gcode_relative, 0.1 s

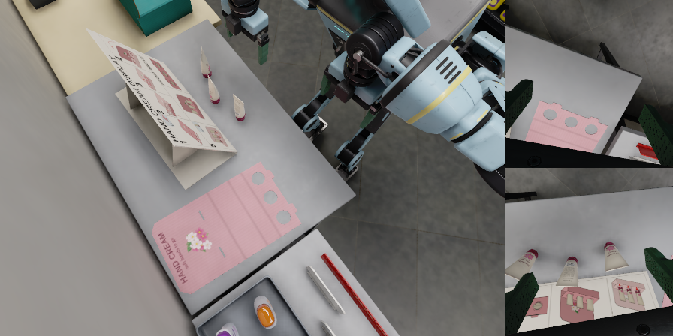R 385 -196 240, 0 0 -100, 0 100 0, 110. L 352 101 263, 0 0 -100, 0 100 0, 110. Base. Camera 756 255 920, -21 -27 -94, -73 68 -3

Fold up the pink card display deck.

M100 (base) 12.9 16.0 -1.3
